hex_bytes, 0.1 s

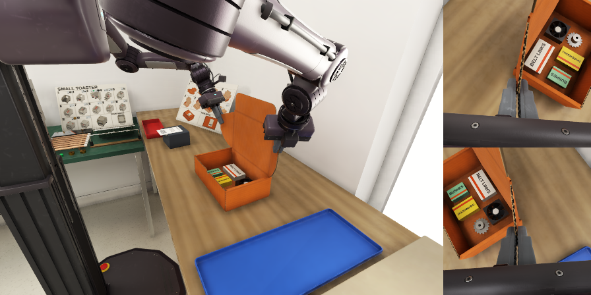R 161 259 543, -1 83 55, 100 2 -1, 2. L 3 278 846, 43 84 -34, -58 -3 -81, 3. Base. Camera 465, 0 43 90, 100 -1 0

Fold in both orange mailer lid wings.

7FE8008047F780480CFFF80680180380E8067E7FFF800800800
